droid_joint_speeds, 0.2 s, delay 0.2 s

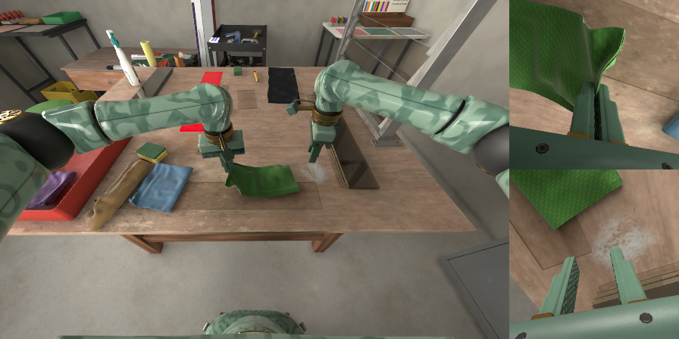R joints 97 34 -85 88 123 -113 11, 559 -174 122, -1 0 -100, 99 -17 -1, 34. L joints 96 25 -90 92 118 -102 -74, 525 79 95, 1 -6 -100, -11 99 -6, 3. Torso joints 246. Base. Head 0 50. Camera 183 0 496, 64 0 -77, 0 -100 0

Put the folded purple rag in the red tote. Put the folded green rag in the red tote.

[0.00, 0.01, 0.00, 0.01, 0.00, 0.00, 0.00, 0.69, 0.12, -0.04, 0.00, 0.01, 0.14, -0.09, 0.07, 0.99, 0.000, 0.000, 0.000, 0.00, 0.00, 0.00]
